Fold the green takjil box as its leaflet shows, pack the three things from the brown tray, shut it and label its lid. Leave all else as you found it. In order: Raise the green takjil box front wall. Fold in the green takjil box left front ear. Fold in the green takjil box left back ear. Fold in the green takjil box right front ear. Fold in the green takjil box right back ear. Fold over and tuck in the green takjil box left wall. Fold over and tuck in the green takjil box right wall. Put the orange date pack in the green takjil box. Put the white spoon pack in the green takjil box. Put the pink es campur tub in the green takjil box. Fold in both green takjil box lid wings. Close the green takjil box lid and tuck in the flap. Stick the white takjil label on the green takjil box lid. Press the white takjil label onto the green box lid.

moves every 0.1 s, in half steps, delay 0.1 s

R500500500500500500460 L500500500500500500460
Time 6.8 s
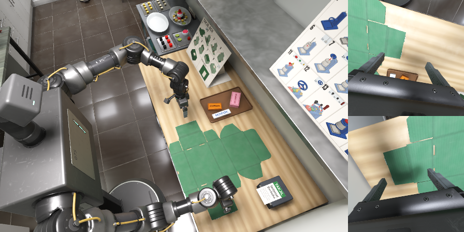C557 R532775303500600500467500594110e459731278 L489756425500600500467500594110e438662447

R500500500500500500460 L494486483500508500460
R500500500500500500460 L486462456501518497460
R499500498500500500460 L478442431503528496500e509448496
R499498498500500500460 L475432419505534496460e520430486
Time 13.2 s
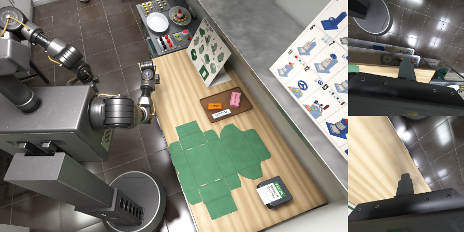C557 R447775484500600500400500506000e441731407 L380714439495598517472483594000e336614448

R503498496 L503498496 B563497454
B561497455
B558498458
R499500498 B553498462
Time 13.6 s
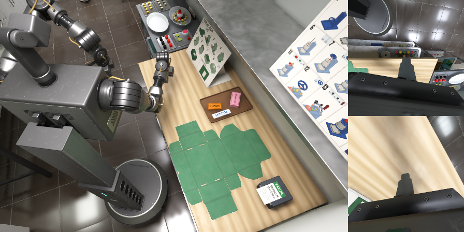C557 R469775499500600500402500520000e453731423 L397714464497598517485483597000e355614479

B545498467
L497498495 B535499474
B523499484
R496494495 L494496492 B511499492
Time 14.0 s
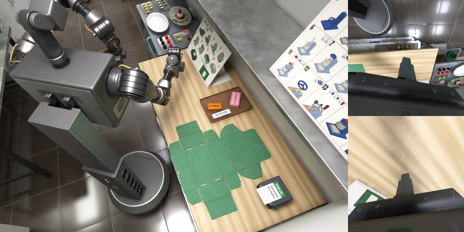C557 R483776507500600499404500528000e461731432 L409715478498599517493483598000e367614495

B503500495
B499500492
B499500483
B500500474
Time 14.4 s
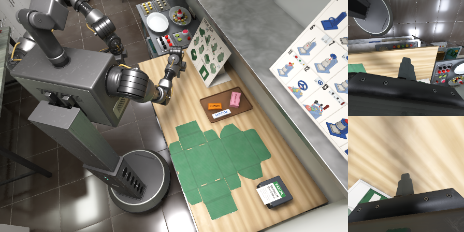C557 R486775504500600500405500530000e462731431 L410714476499598518496482598000e370614496

B500500466
R504502500 B500500459
L503500496 B500500454
B500500447
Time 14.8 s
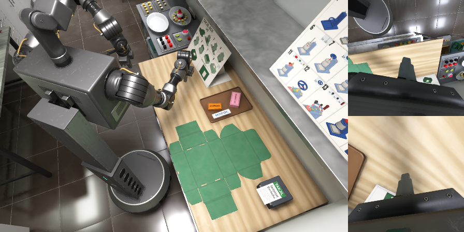C557 R500775491500600500409500541000e467731421 L421714473501598517507483598000e384614497

R498498496 B500500442
R501500497 B500500435
B500500431
B500500427
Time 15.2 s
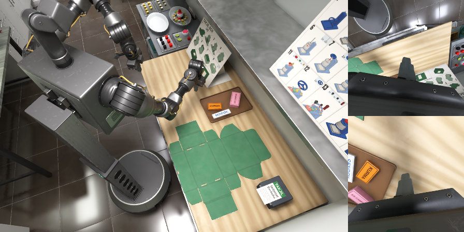C557 R517775466500600500418500558000e472731404 L437714463504598517526483595000e405614494

B500500423
B500500421
B500500419
B500499417
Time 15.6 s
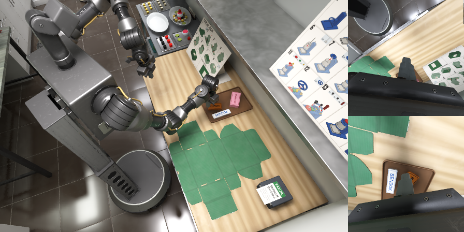C557 R533775431500600500434500576000e474731382 L454714448508598515548483586000e430614485

B500499417
B500499417
R499500498 B500499418
B500499419
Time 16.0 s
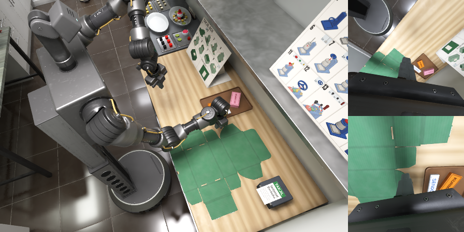C557 R539775392500600500455500590000e470731359 L467714428512598513568483572000e454614470

B499499423
B499499425
B500499430
B500499435
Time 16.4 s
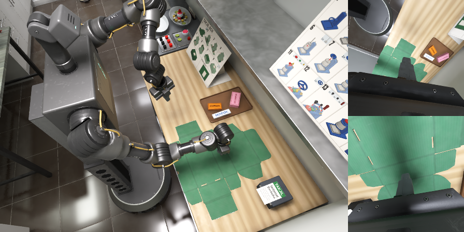C557 R536775356500600500477500597000e462731339 L474714407514598510582482554000e471614451

R501500502 B500499441
B500499446
B499499452
R499498503 B499499459
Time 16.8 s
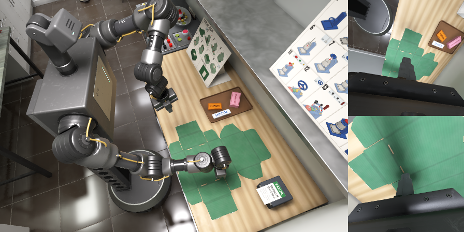C557 R530775330500600500493500600000e453731326 L477714391516598507590483540000e480614436

B500499465
B500499473
L502500504 B499499482
R502500504 B499499490
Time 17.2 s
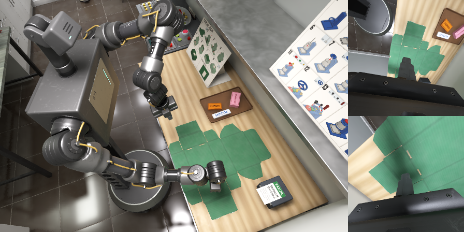C557 R524775318500600500502500600000e447731321 L477714383516598506593482532000e484614427

hold
hold
hold
hold
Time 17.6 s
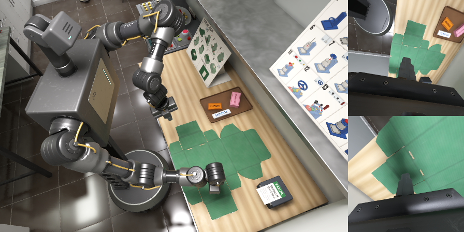C557 R524775317500600500503500600000e447731320 L477714383517598506593482531000e485614426

hold
R502498499 B500500500
R512492497496496495500
R534476493490486487500
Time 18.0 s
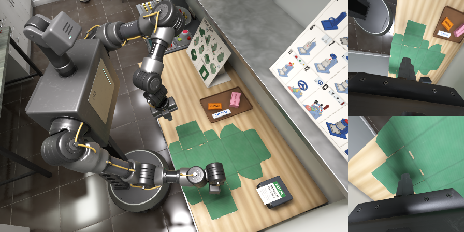C557 R525774317501600499502501600000e447731320 L477714383517598506593482531000e485614426

R564452490480474476500
R588430490473462466500
R604412495467450458500
R609398506461438454500e544458439
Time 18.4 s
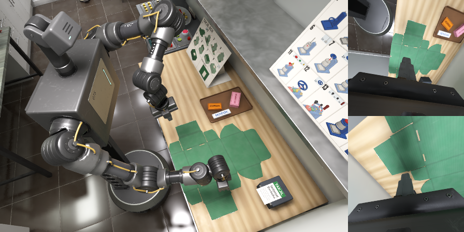C557 R541762315524596485479521596000e453726312 L477714383517598506593482531000e485614426

R601396521457428456500e549448431
R581406532457422465500e547442425
R555428536457420474500e540440424
R528454531457420485500e532438423
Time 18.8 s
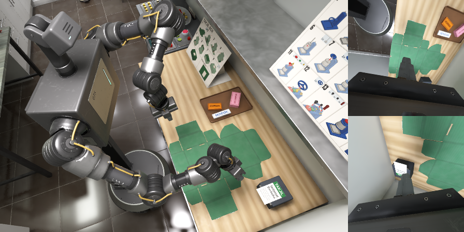C557 R558743321557579479446556563000e462715298 L477714383517598506593482531000e485614426

R500484518459426497500e527438426
R478506501462436509500e521440433
R465522481467446515500e514446440
R460528472472458520500e509454449
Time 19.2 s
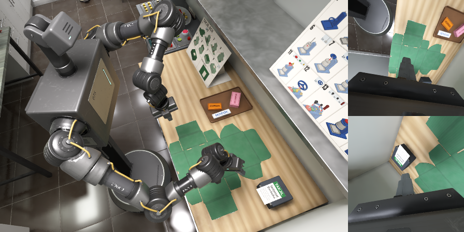C557 R555743322563576486426565516000e467703284 L477714383517598506593482531000e485614426

R463526469479472516500e505464464
R474518477486484513500e502476477
R485508487493492508500
hold
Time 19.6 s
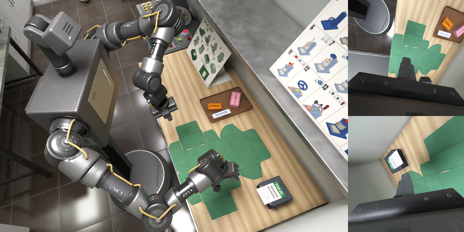C557 R549747317558580486419559498000e467698278 L477714382517598506593482531000e485614426

R500500500
hold
hold
hold
R501496506502498499500
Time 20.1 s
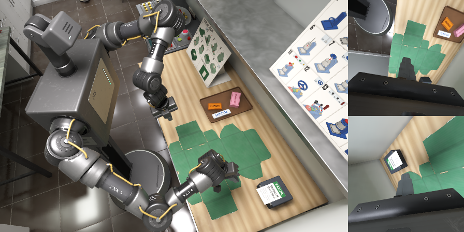C557 R550747317558580486419558498000e467698278 L477714383517598506593482531000e485614426

R504488518504494498500e508486498
R508476532504488498500e518470496
R512466545506484499500e526456499
R511458557506478499500e530444499
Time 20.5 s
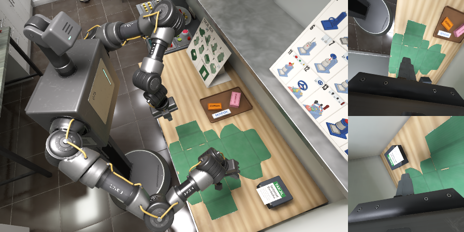C557 R551743322560580493420559494000e470693278 L477714382517598506593482531000e485614426

R507452563507474501500e535430499
R498450563507472506500e536418496
R491452555506472508500e533408495
R480454542503472512500e529398495
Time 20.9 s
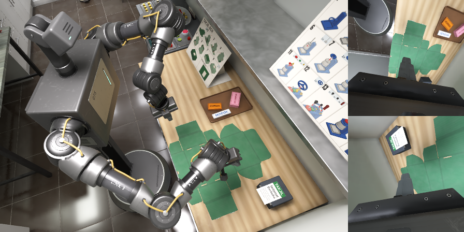C557 R551733335558581507421558481000e477677278 L477714383516598506593483531000e485614426

R470458525501476517500e523390492
R463460506499480522500e514388493
R456464487496484524500e507390492
R452466469492488526500e501388493
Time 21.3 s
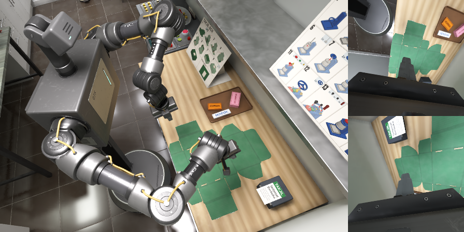C557 R544725337545588514417547469000e481655276 L477714383517598506593482531000e485614426

R450468455491494528500e495394494
R452466445493500528500e488402493
R453470442492502526500e483414492
R456472443493504523500e482424495
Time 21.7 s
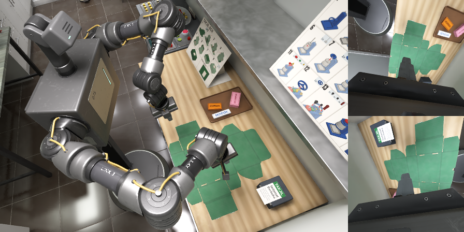C557 R535719327528596510411529466000e478635274 L477714383516598506593483531000e485614426

R461474450494506520500e483438497
R471478461496506515500e486454498
R478484473496506511500e491470500
R490492487e496484502
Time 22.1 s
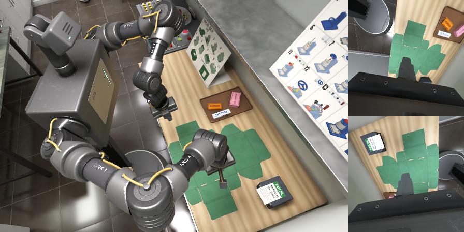C557 R528714318517598506407518469000e475625273 L477714383517598506593482531000e485614426

R496498495
hold
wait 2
R501502502 L500502500
R501508502e501508502 L500508500e500508500
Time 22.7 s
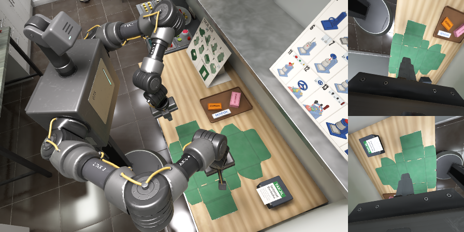C557 R528714318517598506407518469000e475624273 L477714383517598506593482531000e485614426

R500516500e501518502 L500516500e500518500
R500528500e500528500 L498526501e498528501
R500536500e500536500 L500536500e498536501
R500546500e501544502 L500546500e500544500
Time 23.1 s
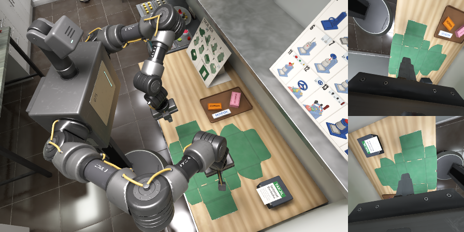C557 R528720318517598506407517469000e475629274 L477720383516598506593483531000e485619426

R500552500e503550501 L500552500e502552499
R500556500e503554501 L500558500e504556498
R500554500e502552499 L501554502e502554499
R500548500e500550500 L500548500e500548500
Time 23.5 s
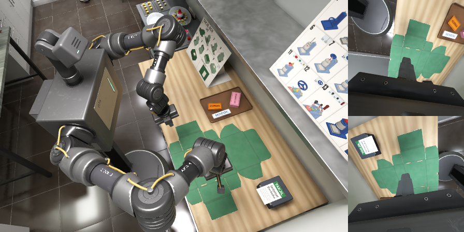C557 R528731318517598506407517469000e475640274 L477731383516598506593483531000e485630426

R498544501e500546500 L498544501e500544500
R498542501e500544500 L498542501e500542500
R498544501e501544502 L498544501e500544500
R500546500e501546502 L500546500e500546500
